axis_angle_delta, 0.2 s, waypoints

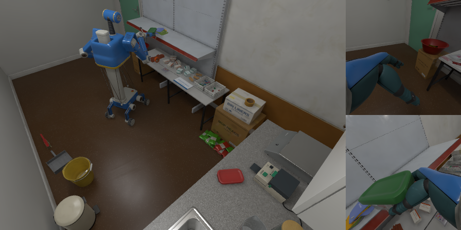R 559 -242 1075, 93 14 -34, 15 -99 -1, 74, tips 15 -3 125, 21 88 128, 4 85 127. L 355 303 684, 55 -38 -74, -57 -82 0, 96, tips 15 12 123, 21 -104 125, 4 -107 125. Base. Camera -1666 -1479 2082, 64 27 -72, 38 -92 0

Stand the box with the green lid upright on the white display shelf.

right position: -0.1 0.0 0.1; rotation: -0.11 -0.01 -0.99 0.4; gripper: 5.9; thumb: 0.0 2.5 0.2; index: 0.1 -1.2 0.1; middle: 0.1 -1.8 -0.3
left position: -0.1 0.0 0.1; rotation: 0.58 0.14 -0.81 0.4; thumb: 0.0 0.1 0.0; index: 0.0 -0.2 -0.1; middle: -0.1 0.0 0.0
base: 6.1 -3.3 -10.9
